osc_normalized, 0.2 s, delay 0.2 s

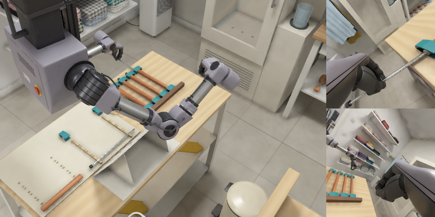R 602 -249 1143, 17 47 -87, 30 81 50, 0, tips 14 40 124, 21 50 125, 5 50 124, -12 41 60, -27 39 55. L 590 403 820, 0 0 -100, -98 -17 0, 3, tips 14 -38 124, 21 -55 125, 5 -56 125, -12 -43 56, -28 -41 51. Base. Camera -417 -1035 2231, 49 49 -73, 75 -66 5

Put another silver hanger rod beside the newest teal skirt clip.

[0.000, 0.000, 0.000, 0.000, 0.000, 0.000, 1.00, 0.000, 0.000, 0.000, 0.000, 0.000, 0.000, 0.000, 0.000, 0.000, 0.000, 0.000, 0.000, 0.000, 0.000, 0.000, 0.002, -0.005, 0.000, 0.000, 0.000, 0.000, 1.00, 0.000, 0.000, 0.000, 0.000, 0.000, 0.000, 0.000, 0.000, 0.000, 0.000, 0.000, 0.000, 0.000, 0.000, 0.000, 0.000, 0.000, 0.000]
